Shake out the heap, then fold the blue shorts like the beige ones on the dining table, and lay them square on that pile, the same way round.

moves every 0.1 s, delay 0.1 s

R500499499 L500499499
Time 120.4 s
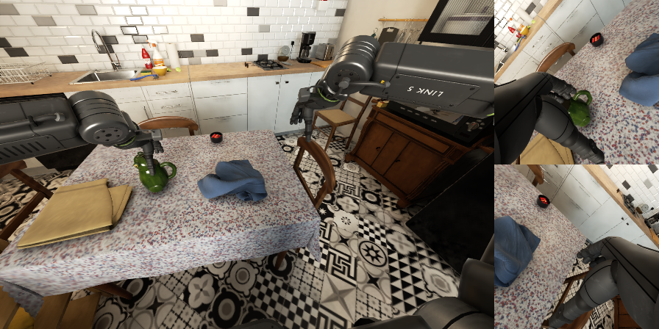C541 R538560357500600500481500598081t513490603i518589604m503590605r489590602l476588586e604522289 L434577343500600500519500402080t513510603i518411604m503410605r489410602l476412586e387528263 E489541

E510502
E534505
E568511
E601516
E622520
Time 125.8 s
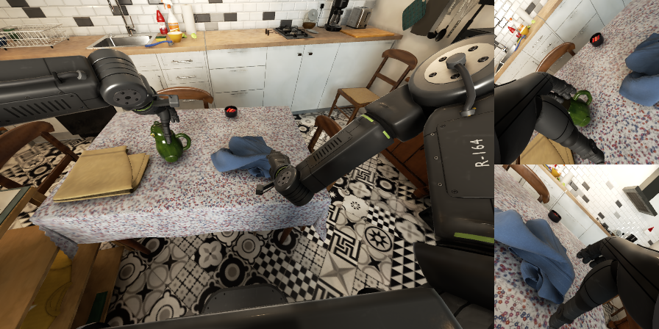C549 R521612343497592538491462592081t513490603i518589604m503590605r489590602l476588586e575526309 L445574350500600500510500400080t513510603i518411604m503410605r489410602l476412586e391526276 E494549

R505495503498499501500 L507505497502501500500t500495501i500505501m500506500r500506500l500504502
R508489508496499501500e522496490 L513511495505502500500t500489501i500511501m500511500r500511500l500508504
R513480514492499500500e536493482 L523520493509503500500t500489501i500513501m500512500r500512500l500508504
R517472519488499499500e543492476 L531527492512504500500t500488500i500512500m500512500r500512500l500506503
R523466521485499499500e545490470 L539535491515505500500t500489500i500511500m500512500r500512500l501507503
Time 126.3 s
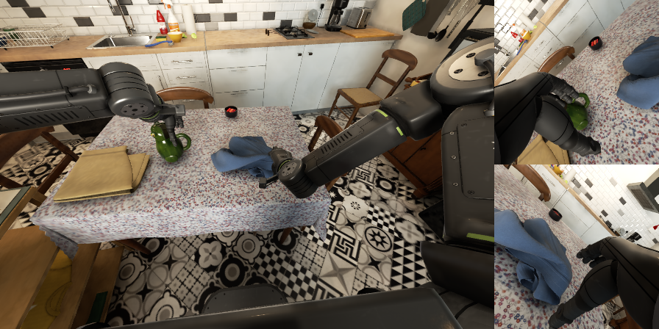C549 R523609346497594533491466594081t513490603i518589604m503590605r489590602l476588586e581525307 L449578349500600505508505400064t513500605i518423606m503422605r490421602l476420590e391527276 E494549

R527463520483499500500e545491467 L543540491517506500500t500488500i500511500m500512500r500512500l501509502
R531463515485499504500e549500464 L544544492518507500500t500498500i500500499m500502500r500506500l500509501
R535464511488498508500e553511461 L544546493518508500500t500488499i500505500m500502500r500505500l500509500
R539466507491498511500e555522458 L543547495518508500500t500499500i500503500m500502500r500502500l500499500
R543468505493498513500e553530456 L542548497519508500500t500496500i500505500m500505500r500504500l500503500
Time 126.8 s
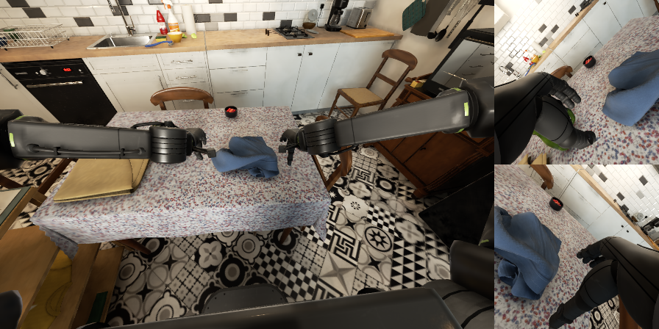C549 R534596352493599514490486598081t513490603i518589604m503590605r489590602l476588586e599523294 L465594347500596527500527404041t513486604i518433605m503432605r490434602l477433592e396534285 E494549

R547470505493499514500e547534456 L540549499519507499500t500499500i500503500m500505500l500503500
R549472505494499514500e541537457 L538551501519507498500t501485497i500507499m500503499
R552474505494499514500e533538461 L537552503518507497500t500499500i500501500m500502500l500499500
R554476505494498513500 L535553505518508497500t500492499i500505500m500503500l500501500e530561515
R554479504494498512500 L532550507517508497500t499506501i500498500m500500501e525567506
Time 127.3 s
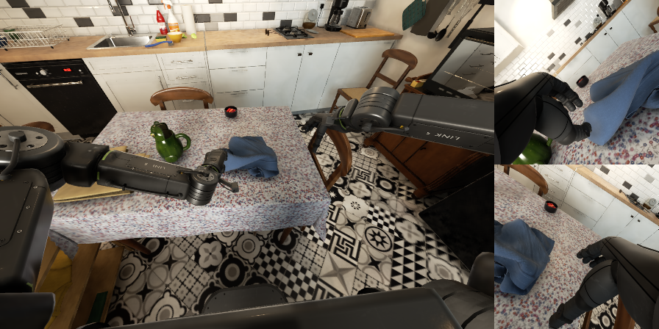C549 R552585354475597505491493599081t513490603i518589604m503590605r489590602l476588586e617535277 L480613349505587549492549413028t513479604i518440605m503437605r490437602l477434592e407551297 E494549

R551482504494498511500 L527547507516507498500i500498500e518569497
R543486503495499510500 L520540507513505498500m500499500e513563491
R533489503496499508500 L514531506510504499500e510551489
R521493501 L508520504e506534491
L503510502504501500500e503517495
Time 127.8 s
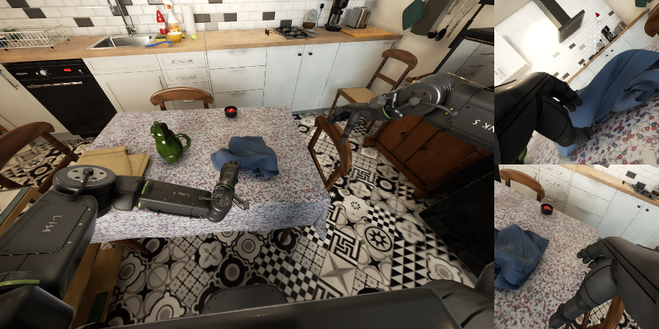C549 R569579356461592497490499599081t513490603i518589604m503590605r489590602l476588586e623543267 L490629352512577563487564425033t512483604i518438605m503438605r490437602l477436592e414575297 E494549

R503498499 Le500508497
L499501500
hold
hold
hold
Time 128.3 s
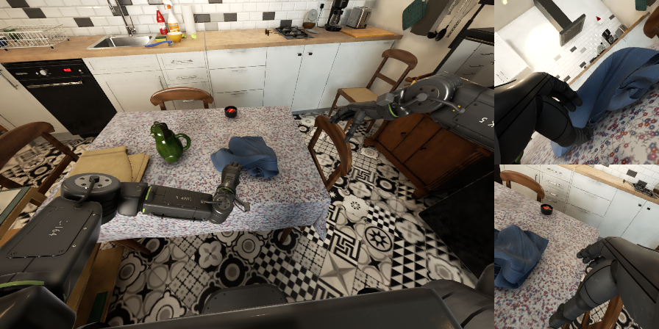C549 R571579356461592496489499599081t513490603i518589604m503590605r489590602l476588586e623543266 L491631353512575565486566426033t512483604i518438605m503438605r490437602l477436592e415580295 E494549

hold
L499499499
R498498498 L498498499
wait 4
L500500500t500496500i500504500m500504500r500504500l500504500
L500502502499499500500t501490498m500503499
L501503503t500497500i500502500m500503500r500503500l500502500
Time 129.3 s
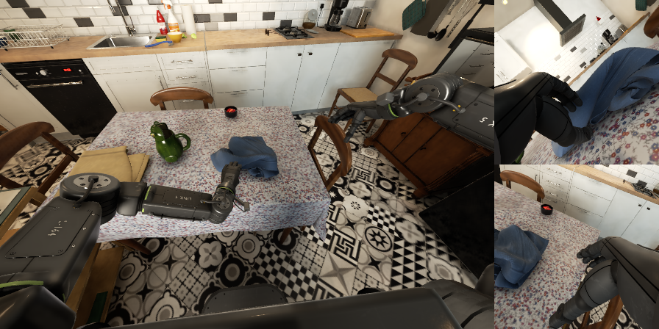C549 R571578356461592496489499599081t513490603i518589604m503590605r489590602l476588586e623543266 L491631353512575565486566426029t512482604i518439605m503439605r490439602l477438592e415580295 E494549

L502504504498499500500t501493499i500504500m500502500l500501500
L502504505498499500500t500504501i500500501m500500501
L502504505498498500500t500496500i500503500m500501500
L501503505t500503501i500499500
L501503505499498500500
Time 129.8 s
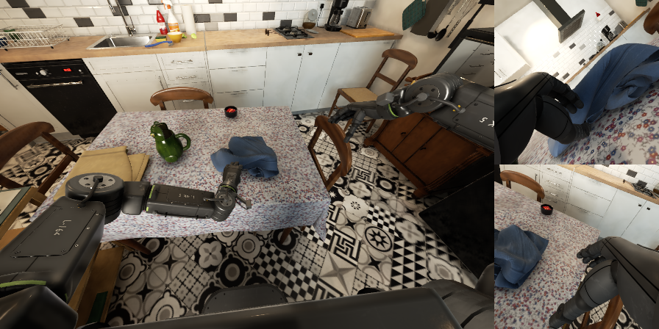C549 R571578356461592496489499599081t513490603i518589604m503590605r489590602l476588586e623543266 L492633355511577563488564424022t513477604i518443606m503442605r490441602l477439592e417580296 E494549

L501504506498498500500i500499500
L502504506
L501503506498498500500
L501503506
L501503505498498500500
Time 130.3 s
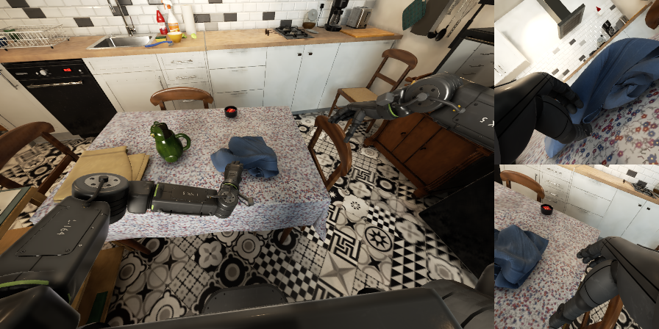C549 R571578356461592496489499599081t513490603i518589604m503590605r489590602l476588586e623543266 L492634357509578562490562423024t513479605i518442605m503442605r490441602l477439592e419581296 E494549

L501503506e508498504
L501502506498498501500
L501501507
L501501507498498501500
L501501507498498500500
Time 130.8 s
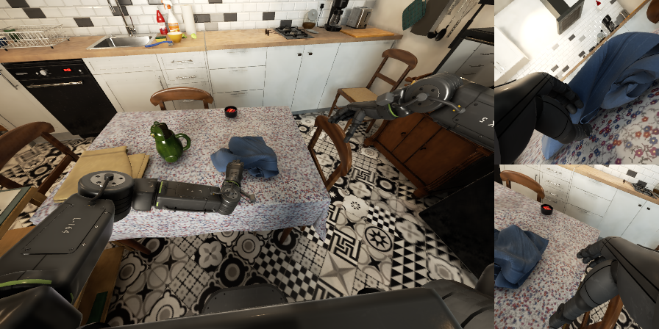C549 R571578356461592496489499599081t513490603i518589604m503590605r489590602l476588586e623543266 L493636360507580560491560421024t513479605i518442605m503442605r490441602l477439592e421581298 E494549

L501501507
L501500507499498500500
L501500507
L500501507499498500500
L500501507
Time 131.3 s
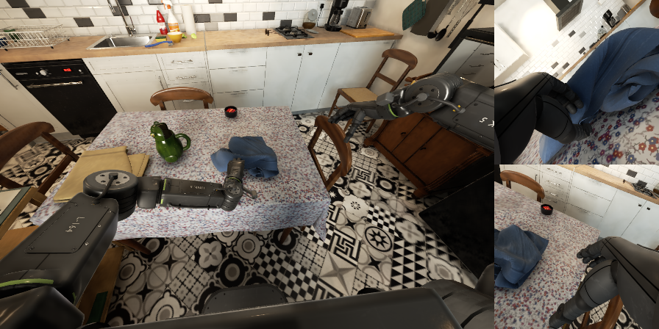C549 R571578356461592496489499599081t513490603i518589604m503590605r489590602l476588586e623543266 L493636363505581559493559420024t513479605i518442605m503442605r490441602l477439592e424581298 E494549

L500501507499499500500
L500500507499499500500
L500500507499499500500
L500499507499498500500
L500499507499498500500
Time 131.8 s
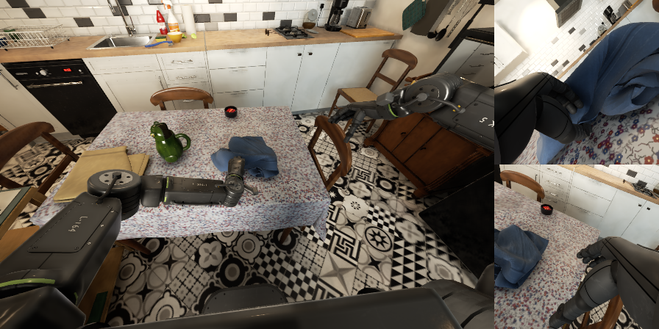C549 R571578356461592496489499599081t513490603i518589604m503590605r489590602l476588586e623543266 L494637366504582557494558418024t513479605i518442605m503442605r490441602l477439592e425581299 E494549

L500499507
L500500506499499500500
hold
hold
L499499500
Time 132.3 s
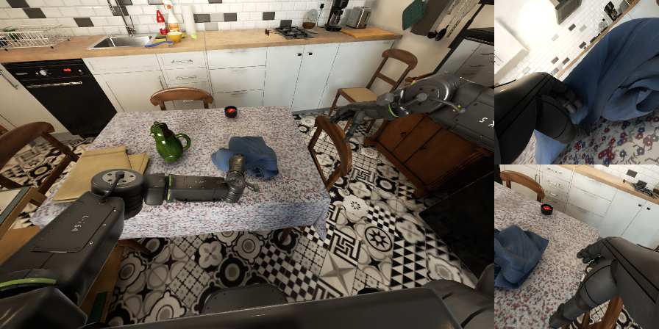C549 R571578356461592496489499599081t513490603i518589604m503590605r489590602l476588586e623543266 L494637369503583556495556418024t513479605i518442605m503442605r490441602l477439592e427581299 E494549

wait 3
L499500499
L499501499
L499502499
L500503499
L500504499
L500504499
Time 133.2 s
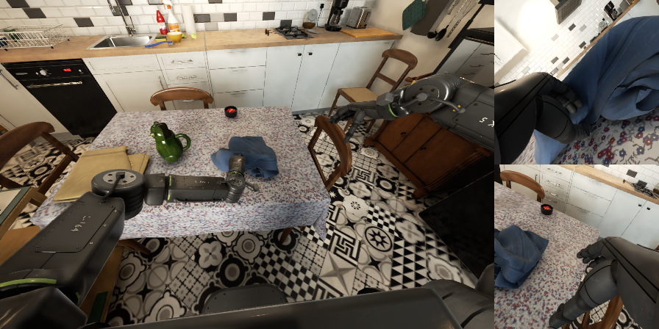C549 R571578356461592496489499599081t513490603i518589604m503590605r489590602l476588586e623543266 L494638369503583556495556418024t513479605i518442605m504442605r490441602l477439592e427582299 E494549

L499504499
L499499499
Lt500503500
L499498500
Lt499503500
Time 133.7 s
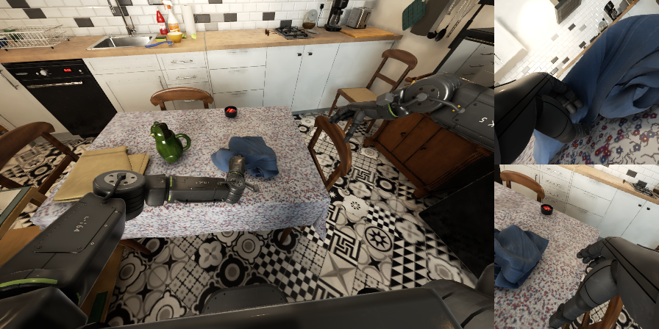C549 R571578356461592496489499599081t513490603i518589604m503590605r489590602l476588586e623543267 L494638369503583556495556418022t513477604i518442605m503442605r490441602l477439592e427582299 E494549

Lt499503501
hold
Lt500497500i500505500m500504500r500505500l500504500
L499500500t500495500m500505500l500505500
L499500501t500495500i500505500m500505500r500505500l500505500
L499500501t500496500i500506500m500505500r500505500l500506500
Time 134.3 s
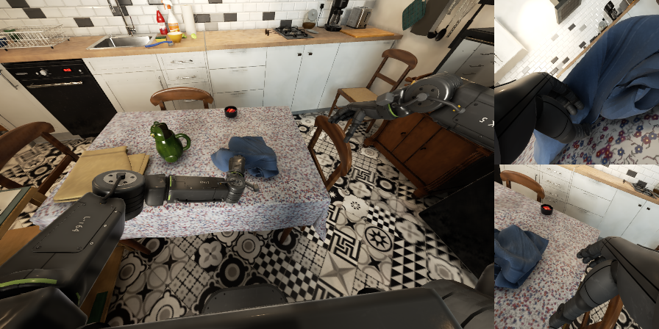C549 R571578356461592496489499599081t513490603i518589604m503590605r489590602l476588586e623543266 L494638369503583556495556418019t513477605i518446605m504445605r490445602l477442592e427582299 E494549

L499500501t500496500i500505500m500505500r500505500l500506500
L499501502t500495500i500506500m500505500r500505500l500506500
L499501502t500495500i500506500m500505500r500506500l501506500
L499502502t500495500i500506500m500505500r500505500l501506500
L498502502t500495500i500506499m500505500r500506500l500506500
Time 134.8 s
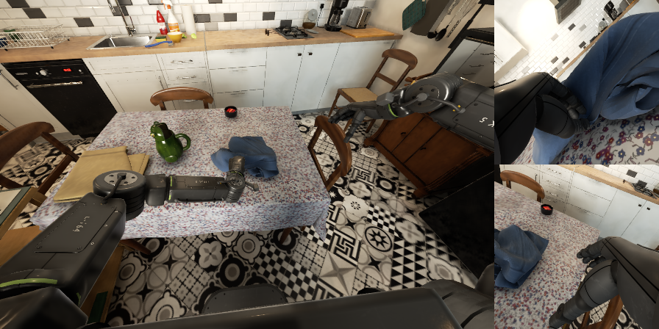C549 R571578356461592496489499599081t513490603i518589604m503590605r489590602l476588586e623543266 L494638370503583556495556418005t513471605i518454606m504452605r490452602l476451592e428582299 E494549

L498502502t500494500i500506499m500505500r500506500l500506499
Lt500494500i500505499m500506500r500506500l500506499
L499502501t500493499m500506499r500505499
Lt500490498m500503499
Lt502476490i498511495m501506496
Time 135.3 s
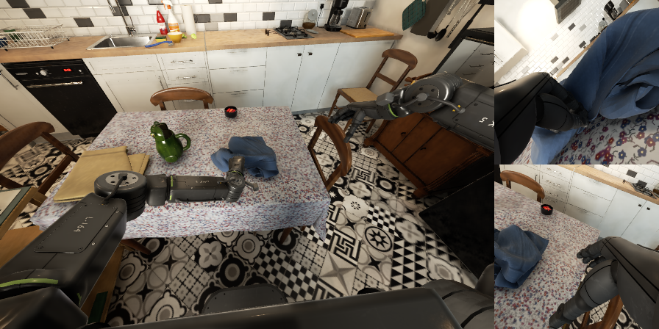C549 R571578356461592496489499599081t513490603i518589604m503590605r489590602l476588586e623543266 L493639371503583556495556418000t512467606i518459605m503458607r489460603l477460591e428583299 E494549

Lt505465480i497519490m501509494
Lt507462473i496523487m501511493
Lt506466476
Lt506469478
hold
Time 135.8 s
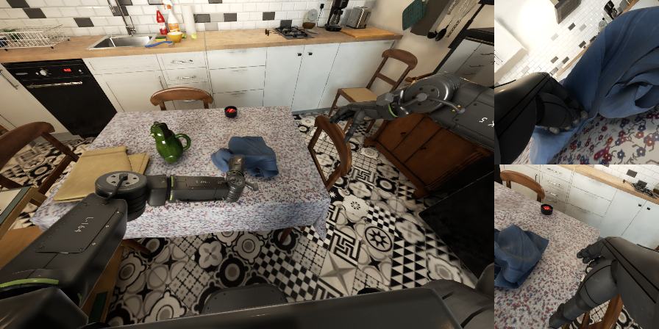C549 R571578356461592496489499599081t513490603i518589604m503590605r489590602l476588586e623543266 L493639371503583556495556418000t511454601i518461604m503459605r489461602l477461591e428583299 E494549

Lt507472480
hold
Li497520488
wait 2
L499499499498500500500t506476483i497518490m501510495r500499501l500498501
L499497498497499500500t504494495i499502498m500497499r499489502l497490502
L499495498494499500500t501523504i501482502m499479502r498476501l498476502
L499494497492498500500t501536504i500471501m500473501r498472500l500471500
L500492497490498500500i500472502m500476501r500478499
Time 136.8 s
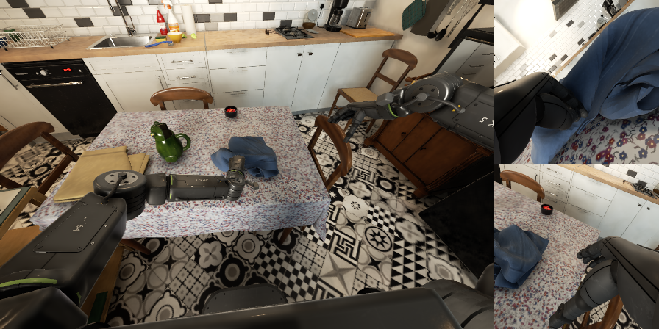C549 R571578356461592496489499599081t513490603i518589604m503590605r489590602l476588586e623543266 L493639370503585553496553415000t511454599i518458603m503452605r488446604l474445594e428582299 E494549

L500492496488498500500t502529503i499479501m501481498r502489499
L500493497487498500500i499489499m500487497l502496499
L500495497487498500500t500509500i499493499m500496500e503486506
L499497498487499500500t500503500i500497500m500502501
L499497499487499500500i500501500
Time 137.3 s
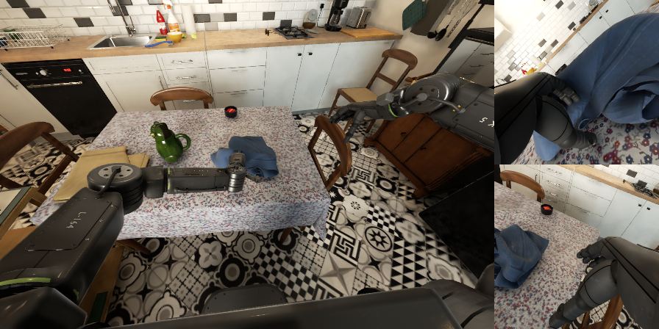C549 R571578356461592496489499599081t513490603i518589604m503590605r489590602l476588586e623543266 L493637369501592539498539408052t513492605i517428605m504426605r489430603l477428592e428578301 E494549

L499499499487499500500m500503500
L499499499487498500500
L499500499487498500500
L499500500487498500500
L499500500488499500500
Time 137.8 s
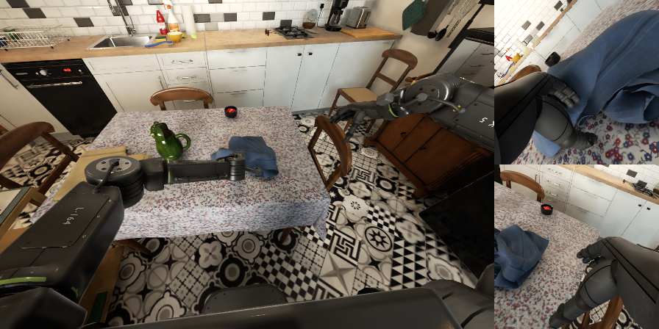C549 R571578356461592496489499599081t513490603i518589604m503590605r489590602l476588586e623543266 L493637368500597522500522403049t513492605i517430605m504430605r490430602l477428592e429574302 E494549

L499500500489499500500
L499501500491499500500
L499501500493499500500
hold
hold
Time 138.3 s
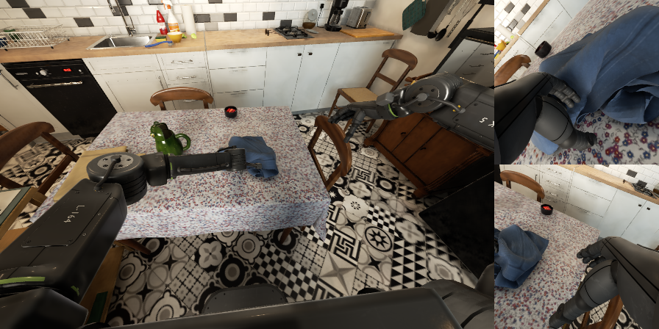C549 R571578356461592496489499599081t513490603i518589604m503590605r489590602l476588586e623543266 L493637368500600510502510400049t513492605i517430605m504430605r490430602l477428592e431572303 E494549

hold
Li501500501
hold
Lm499501501
Li500499500
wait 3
L499500499i500498499m500500499
hold
hold
L499501499
hold
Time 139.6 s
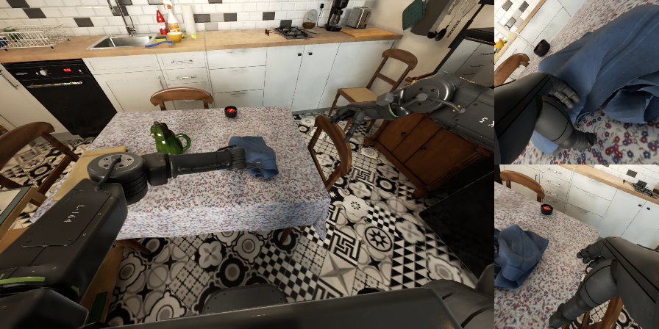C549 R571578356461592496489499599081t513490603i518589604m503590605r489590602l476588586e623543266 L493638368500600509502509400049t513492605i518430605m503430605r490430602l477428592e431572303 E494549

L499501499m501501500
L500501499
L500502499
hold
L499501499
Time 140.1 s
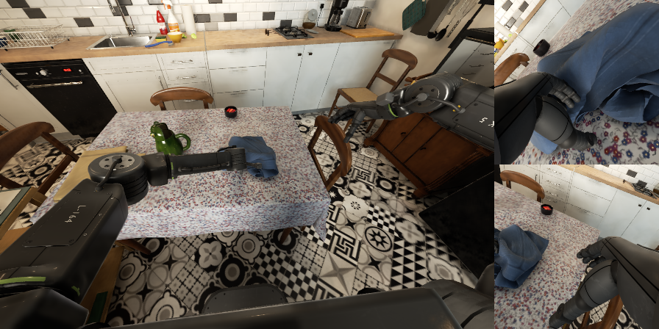C549 R571578356461592496489499599081t513490603i518589604m503590605r489590602l476588586e623543266 L493638368500600509502509400049t513492605i518430605m504430605r490430602l477428592e431573303 E494549

L499501499499500500500i500499501r500499500
hold
L499502499m500500501
Lr500499499
hold
hold
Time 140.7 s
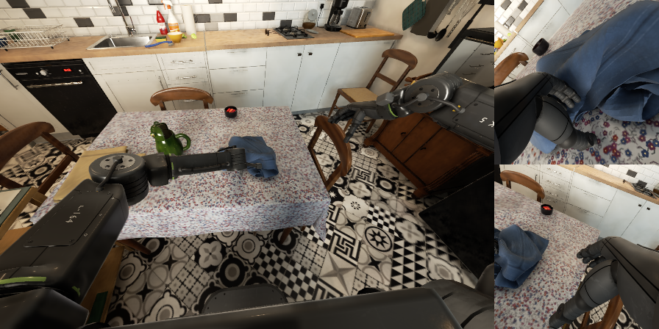C549 R571578356461592496489499599081t513490603i518589604m503590605r489590602l476588586e623543266 L493639368500600508502508400049t513492605i518430606m504430606r490430602l477428592e431573303 E494549

Li500500499m499500500
hold
Lr500500501
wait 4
Li500499501m500499500r499500500
L499501500
L499502500
Lm501500499
hold
hold
hold
L499502499m500499501r501500500
hold
hold
hold
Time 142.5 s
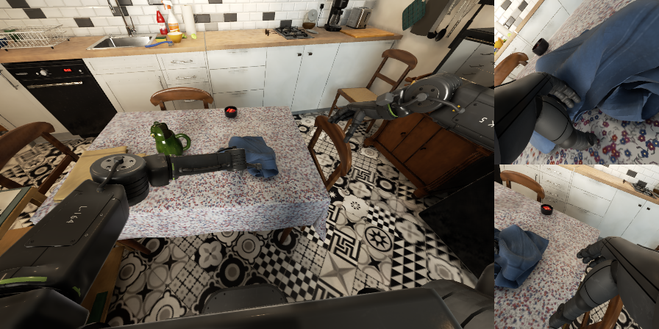C549 R571578356461592496489499599081t513490603i518589604m503590605r489590602l476588586e623543267 L493639369500600508502508400049t513492605i518430606m504430605r490430602l477428592e432573304 E494549

L499502500i500499500
Li500499499r500500499
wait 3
L499502499i500498500m500499501
Lr499500501
hold
hold
Li500499501
hold
hold
Lt500496499i500505500m500505500r500505500l500504500
Lt500496500
Lt500496500i500505500m500505500r500505500
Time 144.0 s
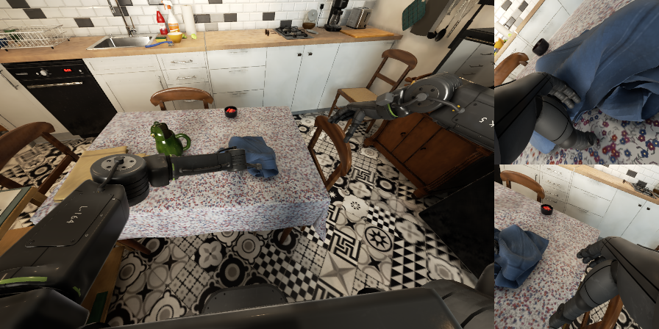C549 R571578356461592496489499599081t513490603i518589604m503590605r489590602l476588586e623543267 L493639369500600508502508400045t513490604i517432605m503432605r489432602l477431592e432573304 E494549

Lt500495500i500505500m500505500r500505500l500503500
Li500505500m500505500r500505500l500503500
Lt500496500i500505500m500505500r500505500l500503500
Lt499496500i500505500m500504500r500505500l500503500
Lt499496500i500505500m500504500r500505500l500503500
